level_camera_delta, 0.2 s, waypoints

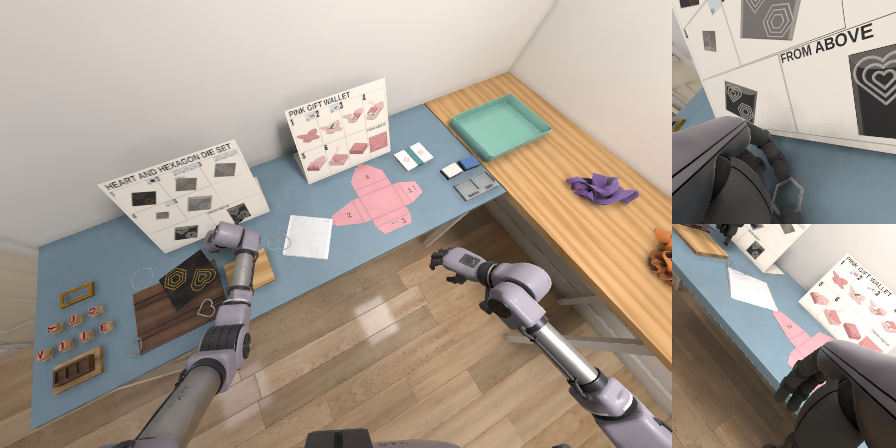R 330 697 148, 0 100 0, -68 0 73, 40, tips 15 19 124, 23 74 126, 5 75 125, -13 75 122, -34 75 110. L -428 833 288, 1 100 0, 97 -1 -22, 15, tips 15 -24 109, 23 -66 110, 5 -44 68, -12 -41 60, -27 -38 55. Base. Head -3 66. Camera 831, 0 91 41, 100 0 0

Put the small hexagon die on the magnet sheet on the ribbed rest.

R500500500t501499500i500500500l500501500 L500498500500500500496t501497499i500503499m500500500r500500500l500500500 B500500500 E499500
